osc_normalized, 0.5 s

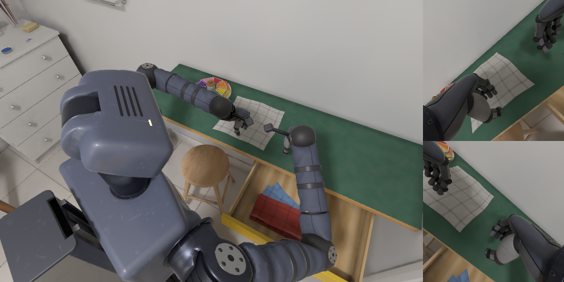R 577 -63 896, -5 4 -100, 91 42 -3, 30, tips 15 24 124, 21 69 125, 4 70 125, -13 70 122, -27 72 109. L 519 120 895, -1 -6 -100, -99 -16 2, 30, tips 15 -25 125, 21 -69 125, 4 -69 126, -13 -69 122, -28 -72 109. Base. Camera 39 -277 1643, 38 47 -80, 74 -67 -5

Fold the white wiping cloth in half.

[0.239, 0.415, -0.027, -0.018, 0.048, 0.003, 0.38, 0.000, 0.000, 0.000, 0.000, 0.000, 0.000, 0.000, 0.000, 0.000, 0.000, 0.000, 0.000, 0.000, 0.000, 0.000, 0.240, 0.418, -0.023, -0.011, 0.063, 0.003, 0.38, 0.000, 0.000, 0.000, 0.000, 0.000, 0.000, 0.000, 0.000, 0.000, 0.000, 0.000, 0.000, 0.000, 0.000, 0.000, 0.000, 0.000, 0.000]
